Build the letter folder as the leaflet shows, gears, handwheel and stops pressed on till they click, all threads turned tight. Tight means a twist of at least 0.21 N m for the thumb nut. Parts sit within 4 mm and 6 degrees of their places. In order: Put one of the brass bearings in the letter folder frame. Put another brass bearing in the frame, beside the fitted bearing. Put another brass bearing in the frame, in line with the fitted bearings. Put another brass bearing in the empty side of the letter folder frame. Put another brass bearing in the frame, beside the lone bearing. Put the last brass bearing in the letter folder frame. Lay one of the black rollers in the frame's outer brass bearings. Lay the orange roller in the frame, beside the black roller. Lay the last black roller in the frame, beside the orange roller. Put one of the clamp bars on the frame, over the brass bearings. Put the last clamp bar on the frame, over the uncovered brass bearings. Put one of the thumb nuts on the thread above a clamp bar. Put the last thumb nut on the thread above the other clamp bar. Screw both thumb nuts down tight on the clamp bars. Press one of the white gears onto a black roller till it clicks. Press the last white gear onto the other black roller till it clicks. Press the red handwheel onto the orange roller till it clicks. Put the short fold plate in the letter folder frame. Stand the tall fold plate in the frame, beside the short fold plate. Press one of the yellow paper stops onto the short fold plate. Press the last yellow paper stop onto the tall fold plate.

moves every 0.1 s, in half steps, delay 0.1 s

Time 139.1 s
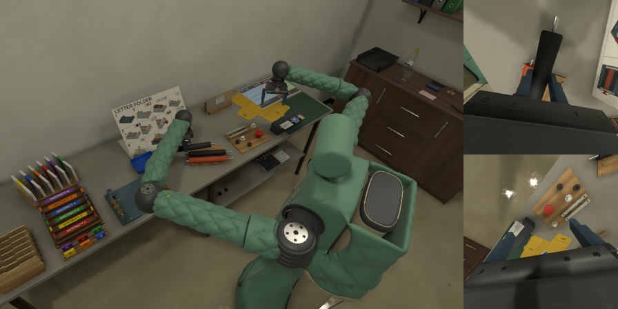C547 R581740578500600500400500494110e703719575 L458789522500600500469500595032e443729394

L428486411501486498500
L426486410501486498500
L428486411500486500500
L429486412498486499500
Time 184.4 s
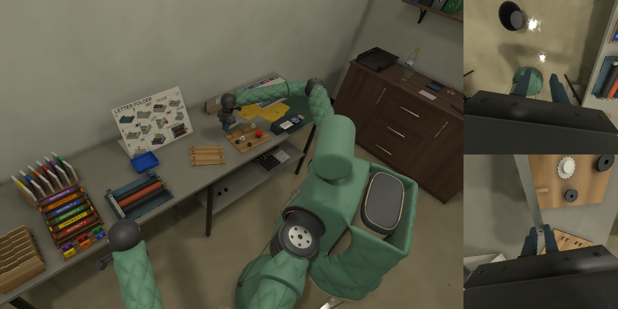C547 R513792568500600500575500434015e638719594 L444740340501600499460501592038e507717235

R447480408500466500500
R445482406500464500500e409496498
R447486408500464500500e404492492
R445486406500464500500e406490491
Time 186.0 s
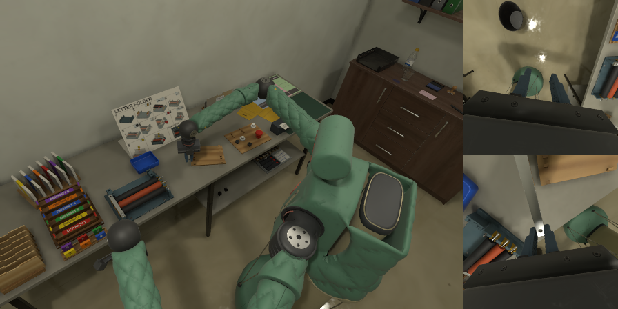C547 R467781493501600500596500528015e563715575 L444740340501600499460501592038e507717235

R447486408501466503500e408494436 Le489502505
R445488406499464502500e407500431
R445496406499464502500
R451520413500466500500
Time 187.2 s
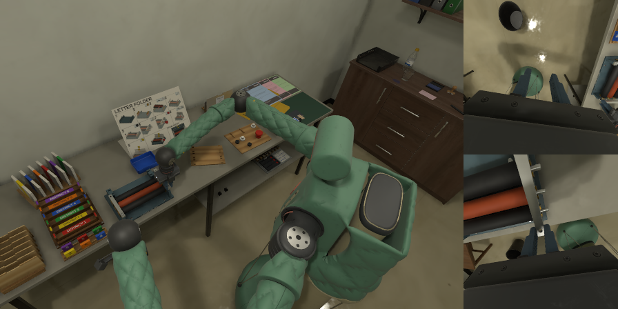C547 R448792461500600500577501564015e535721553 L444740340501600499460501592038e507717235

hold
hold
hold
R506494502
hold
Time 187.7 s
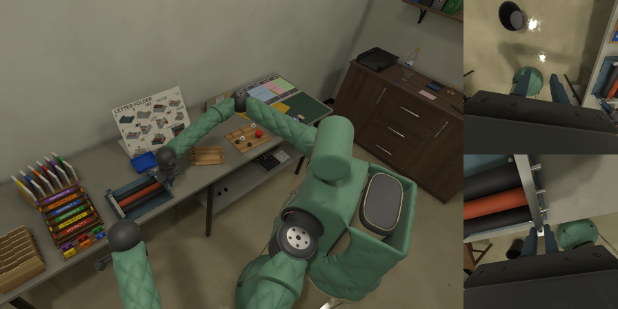C547 R448792461500600500577500564015e535721553 L444740340501600499460501592038e507717235

hold
hold
R500504500
R498510499
R498520499501498498500
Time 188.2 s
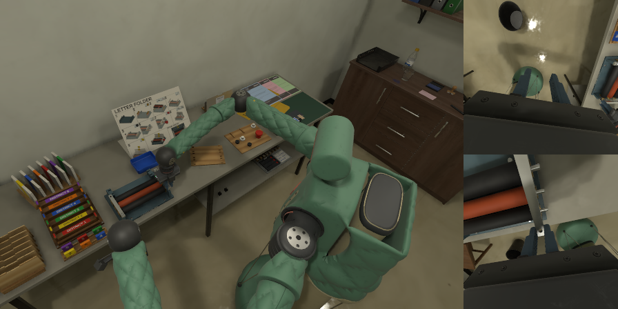C547 R448793461500600500577500564015e535721553 L444740340501600499460501592038e507717235

R500524500
R503526499
R504518501
R503510502499500502500
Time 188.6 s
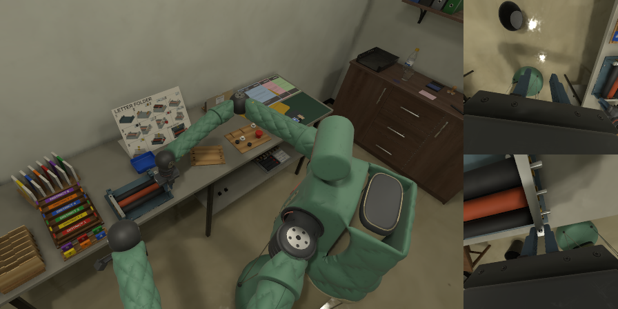C547 R448799461501600500576499564015e534724552 L444740340501600499460501592038e506717236

hold
hold
hold
R503498499500500500510
R503498499500500500507
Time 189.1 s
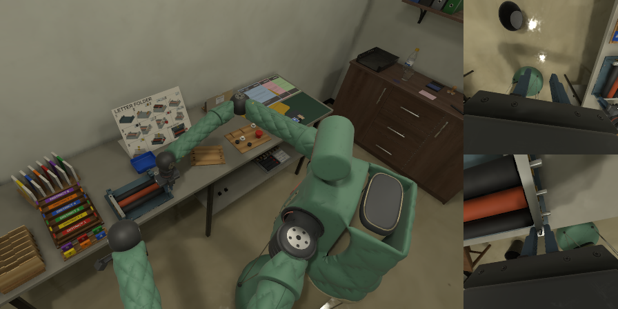C547 R448799461500600500577500564015e535724552 L444740340501600499460501592038e507717235

hold
hold
R502490501
R503478502
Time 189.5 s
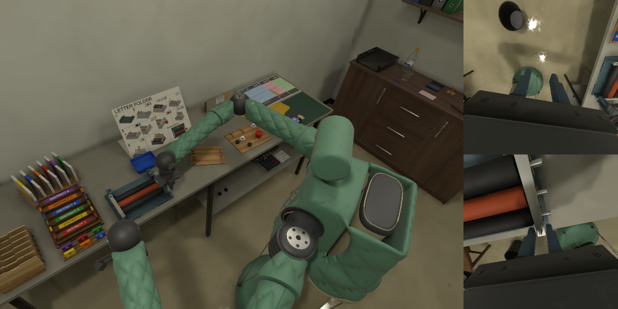C547 R448799461500600500577500564022e534724552 L444740340501600499460501592038e507717236

R509454508
R519430518500498500500
R534426538500494500517e528460529 Le491500503
R554438562500490500500
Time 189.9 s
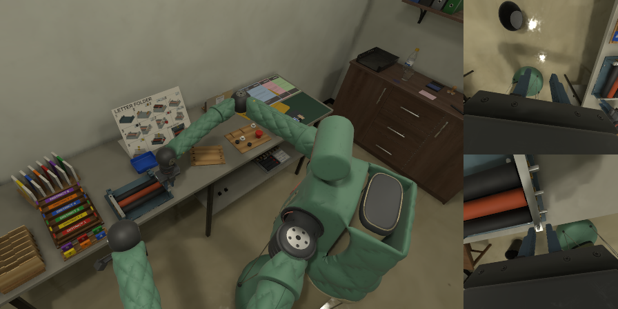C547 R450789464500600500576500565022e538718556 L444740340501600499460501592038e506717236

R570462582500490500500
R576482587500488500500
R576496587500488500500
R575502588501488498500
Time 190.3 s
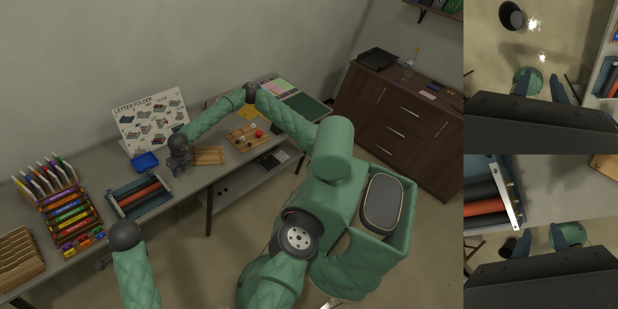C547 R464783480500600500570500571039e556715570 L444740340501600499460501592038e507717236

R575504588501488498500e586504555
R575504586500488500500e590500550
R576504587500488500500e594502548 Le491502506
R575504588498488499500e596510544
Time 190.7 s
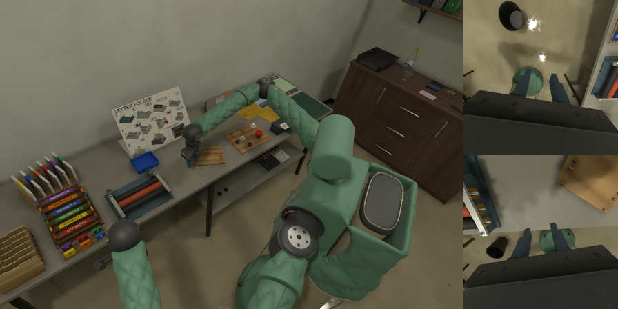C547 R479784498499600500564500577039e576715582 L444741340501600499460501592038e507718236

R574498590498488499500e598502541 Le492490504
R578506591500488500500e600508535
R576506587501488498500e600508530 Le488512506
R575500588501488498500e601500526
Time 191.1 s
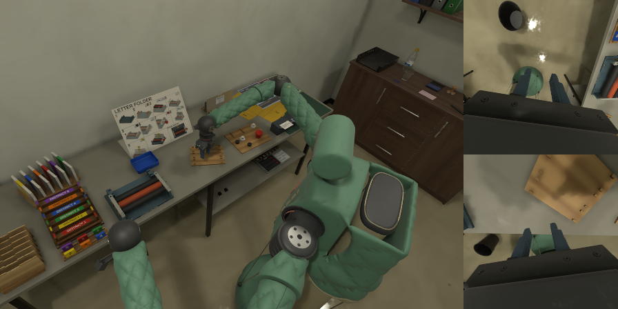C547 R494785516500600500557500582039e599715590 L444740340501600499460501592038e507716235

R576506587500488500500e605508521
R575500588500488500500e607504518
R577504589500488500500e606504512
R577502589500488500500
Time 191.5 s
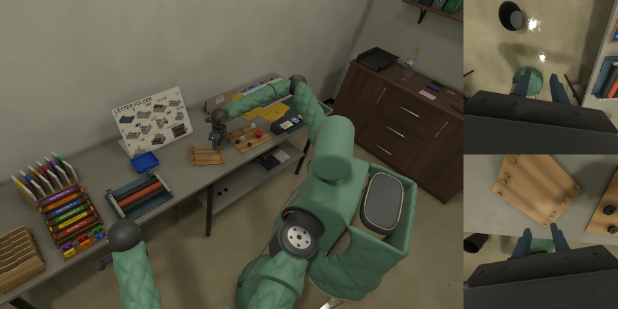C547 R511786536500600500549500587039e623716594 L444740340501600499460501592038e507717235

R577506589500488500500
R577506589501488498500
R573512587501488498500
R571524583500488500500e587508494
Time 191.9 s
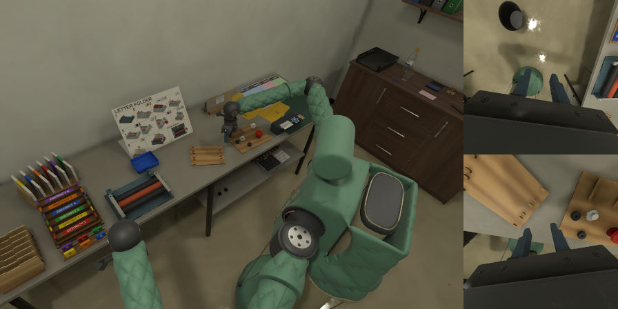C547 R525788552500600500542500591039e646718594 L444740340501600499460501592038e507717235

R564544573500490500500e572510491
R551562557500492500500e549514492
R533564537500494500500
R516550519
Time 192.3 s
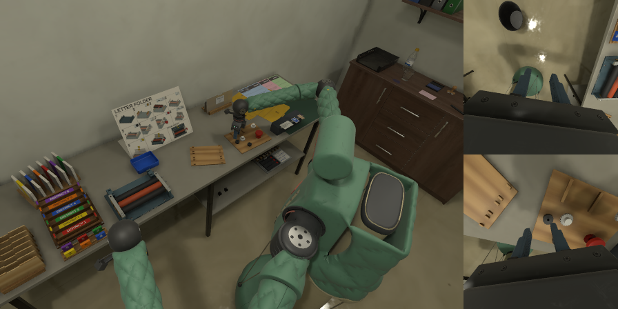C547 R536798566500600499535501593039e658720592 L444740340501600499460501592038e507717235

R505528506
hold
hold
hold
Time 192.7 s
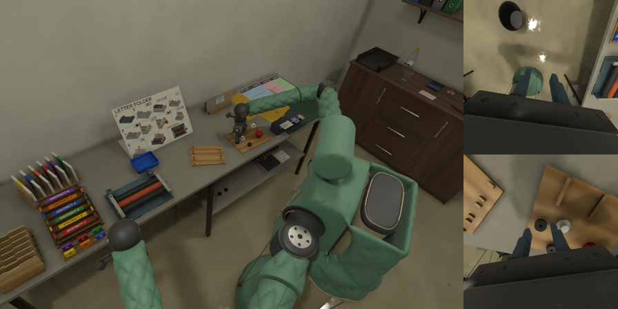C547 R537803568500600499535500594039e659721592 L444740340501600499460501592038e507717235

R503498499
hold
R501500498
R499500497
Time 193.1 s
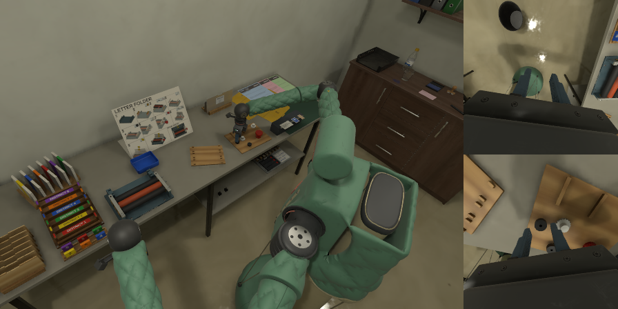C547 R537803567500600499535500594039e659721592 L444740340501600499460501592038e507717235

hold
hold
hold
R504504501
R506512502
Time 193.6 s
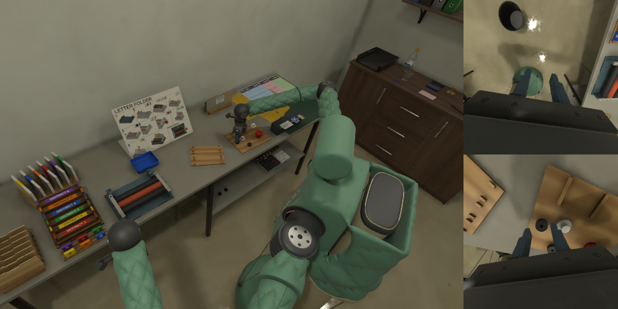C547 R537804567500600499535500594039e658722592 L444740340501600499460501592038e507717235

R503522502
R502528501502500501500
R502526501
R503518499
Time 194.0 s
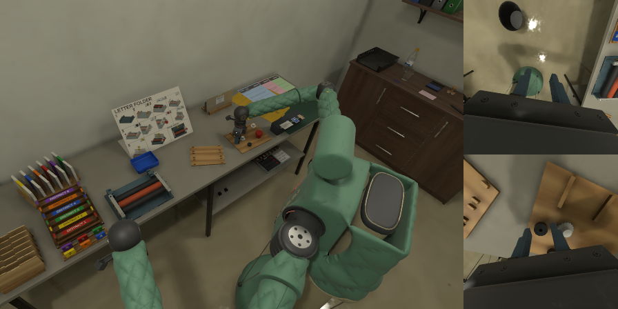C547 R538809568500600500535500594039e658723592 L444740340501600499460501592038e507717235

hold
hold
hold
R503498499500500500461
hold
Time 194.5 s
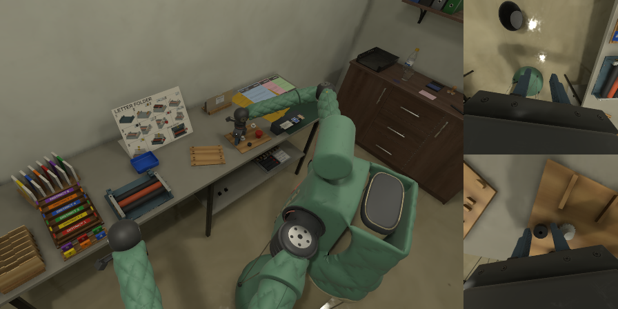C547 R538811568500600500535500594039e658723592 L444740340501600499460501592038e507717235

hold
hold
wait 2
R502484501
R499466497500498500500
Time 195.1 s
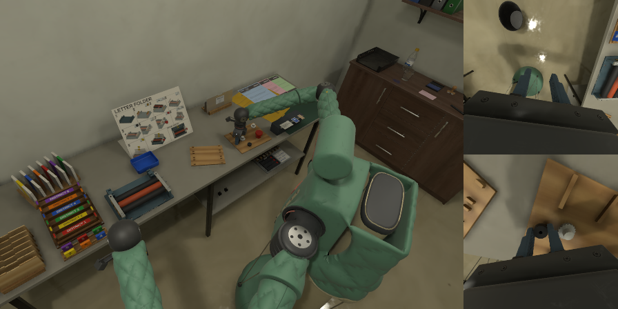C547 R538811568500600500535500594027e658723592 L444740340501600499460501592038e507717235

R490440486500490500500
R474420470500478500500e468476507
R448424445500460500500
R425438419500442500500
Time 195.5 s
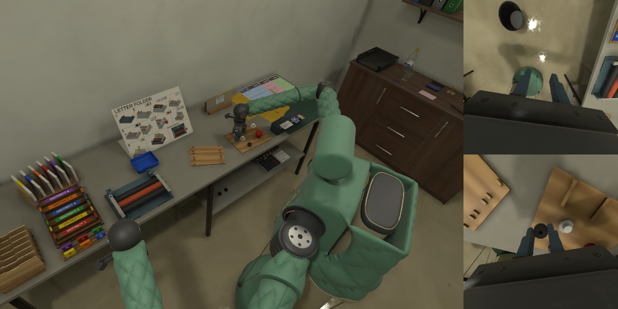C547 R534798564500600500524500597027e652719593 L444740340501600499460501592038e507717235

R411460404500432500500
R405476398500428500500e357492503
R406484396500426500500e351488497
R408484398500426500500e354490489 Le492500504
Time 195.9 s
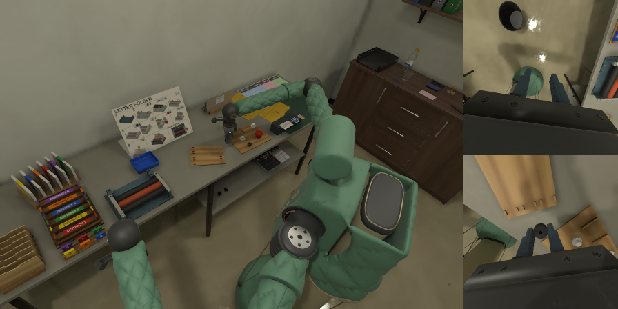C547 R515791544501600501476500597027e625717594 L444740340501600499460501592038e507716235

R408484398497426501500e353496481
R408486400497428501500e357498474 Le488506506
R405484398499426502500e356494466
R406488396499424502500e357498457
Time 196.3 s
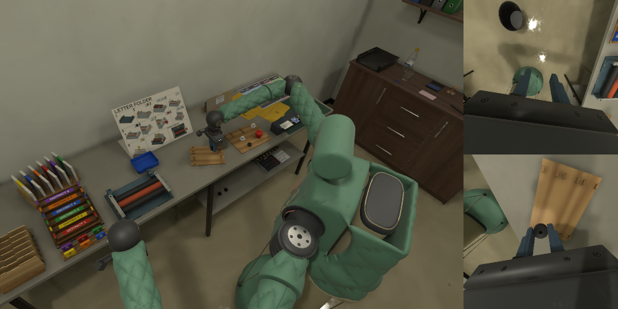C547 R495788523501600500430500572027e597716590 L444740340501600499460501592038e507717235

R405482395499424502500e357496450 Le491496506
R407484399499426502500e363496442
R407484399499426502500
R407486399499426502500
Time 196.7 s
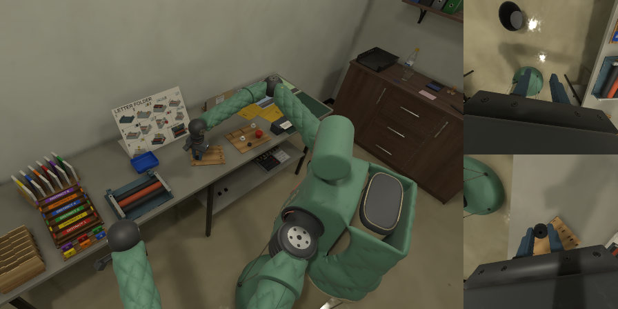C547 R475786501501600500403501525027e570714579 L444740340501600499460501592038e507718235

R405482398499426502500
R407484399501426503500
R406484396501424503500e381498408
R408484400500428500500 Le492496504
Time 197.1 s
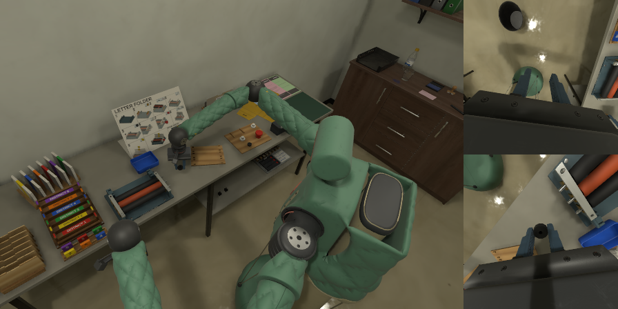C547 R455783480500600500404500472027e546714562 L444740340501600499460501592038e507717235

R408484400499426502500
R408490400499426502500e401512393
R407480402499426502500e406498386
R407484399499426502500
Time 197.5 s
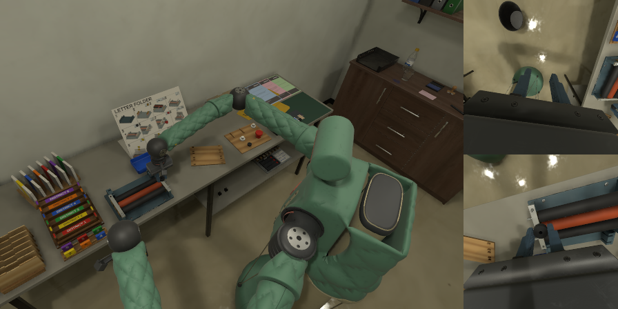C547 R435780459501600500431500427027e526713542 L444740340501600499460501592038e506717236

R408486400501426503500
R406486396501424503500
R407494399501426503500
R409510403499430502500
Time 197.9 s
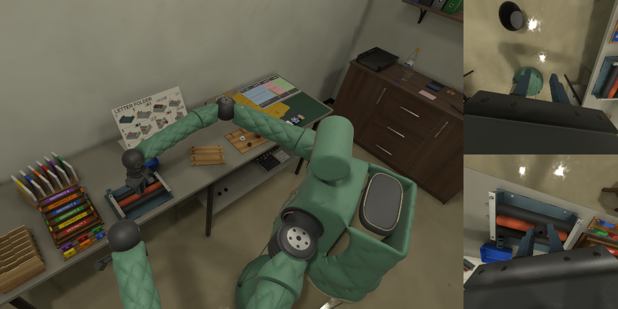C547 R415778438501600500478500403027e510714516 L444740340501600499460501592038e506717236

R427538423499442502500
R451558447501458503500
R474556475501476503500
R492540494
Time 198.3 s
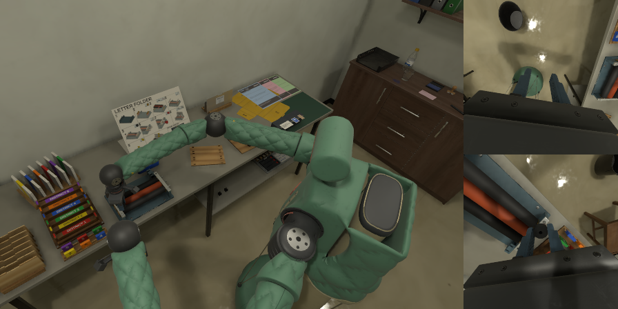C547 R401787423501600500515500401027e503721498 L444741340501600499460501592038e506717236

R501518503
hold
hold
hold
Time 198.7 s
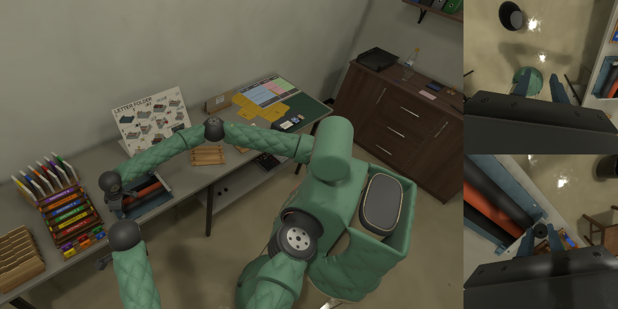C547 R400791422500600500516500401027e503723497 L444740340501600499460501592038e506717236

hold
hold
R505496503
R507494505
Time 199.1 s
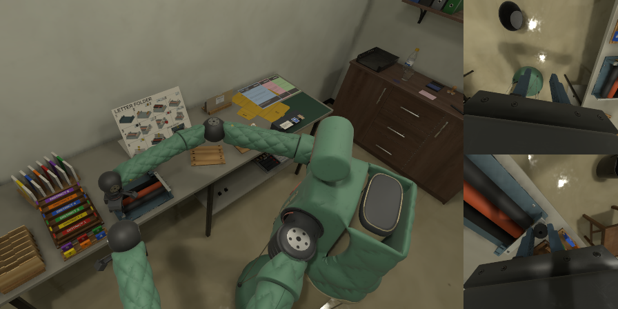C547 R400791422500600500516500401027e503723497 L444740340501600499460501592038e506717236

hold
hold
hold
R501502498
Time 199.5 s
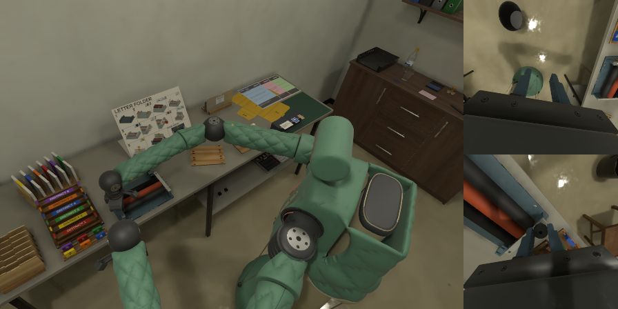C547 R401790423500600500516500401027e503722498 L444740340501600499460501592038e506717236

R501506498499498502500
R501512498
R502514501
R504512501
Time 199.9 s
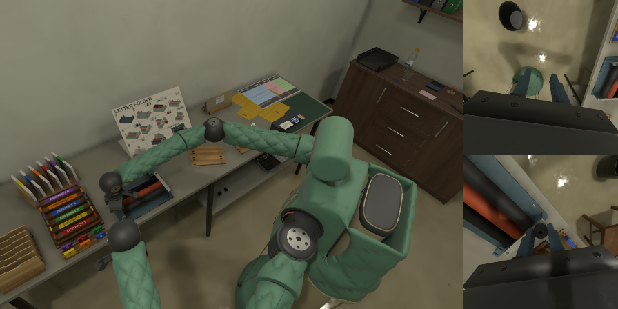C547 R400794423500600500517500401027e503724498 L444740340501600499460501592038e506717236

R504508501500508500500
R503502499500546500500
R503502499500590500500
R503502499500612500500
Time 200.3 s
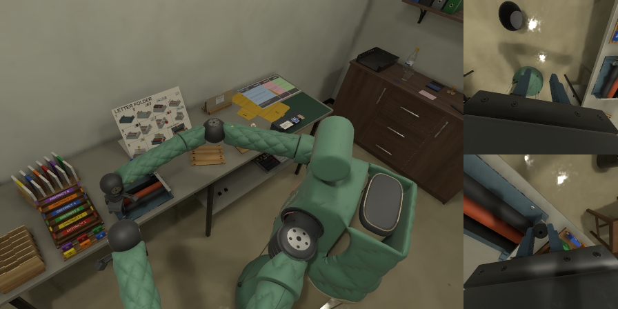C547 R400794423500600500477500403027e503724497 L444740340501600499460501592038e506717236

R503502499500618500500
R503502499500620500500
R503502499498618499500
R503502499498618499500
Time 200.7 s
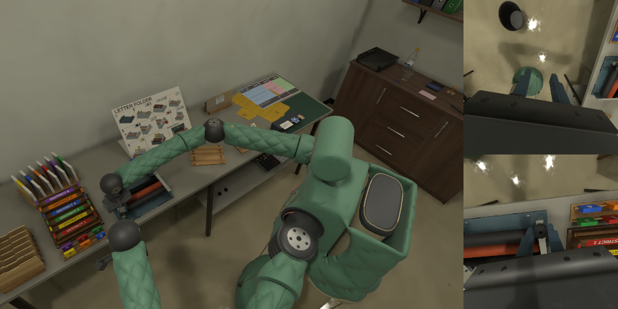C547 R400794423500600500418500443027e503724497 L444740340501600499460501592038e506717236

R503502499500612500500
R503502499500572500500
hold
R501502498500506500500
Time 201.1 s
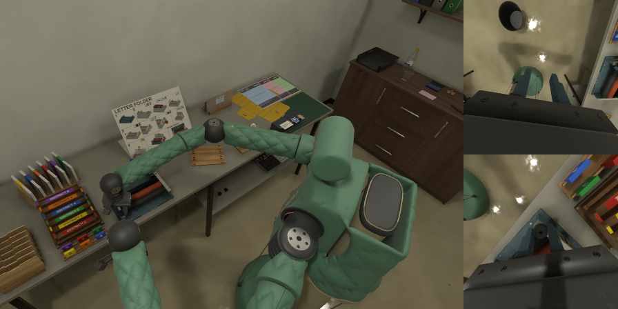C547 R401794423500600500400500492027e503724497 L444740340501600499460501592038e506717236

hold
R501502498500500500510
R501502498500500500509
hold
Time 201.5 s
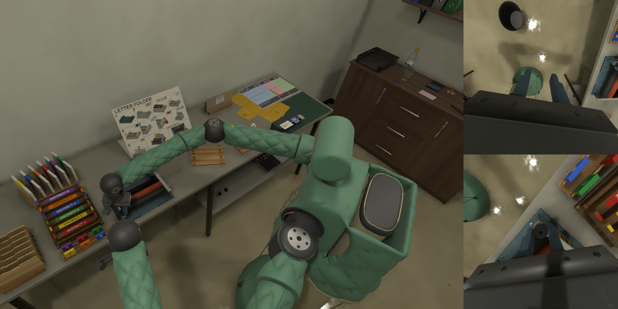C547 R401794423500600500400500493031e503724497 L444740340501600499460501592038e506717236

hold
R503494502
R505480503
R507464505
